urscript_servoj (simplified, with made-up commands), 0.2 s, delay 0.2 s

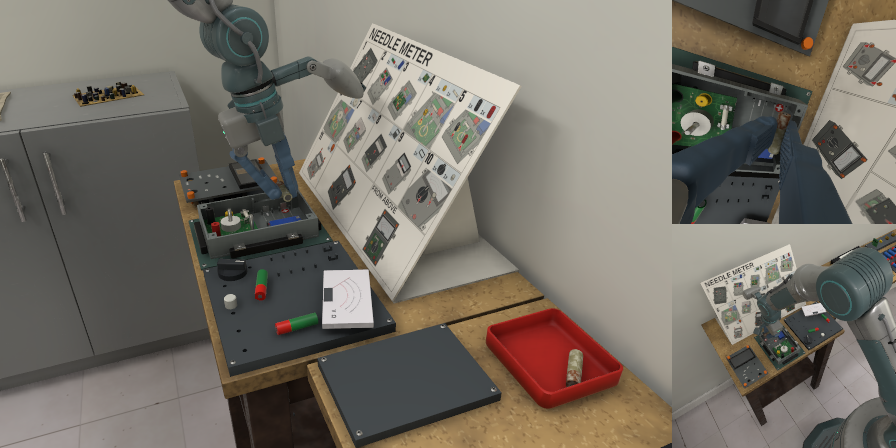R joints 5 40 102 -4 25 101, 637 -64 43, 22 -5 -97, 95 -22 22, 11. Torso joints 162. Base. Camera 282 -766 431, 46 73 -50, 84 -55 -3
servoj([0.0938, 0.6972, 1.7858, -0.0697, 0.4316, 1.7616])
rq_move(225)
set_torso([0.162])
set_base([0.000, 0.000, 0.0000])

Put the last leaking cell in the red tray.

servoj([0.1620, 0.6455, 1.8818, -0.1567, 0.3618, 1.8865])
rq_move(240)
set_base([0.000, 0.000, 0.0002])
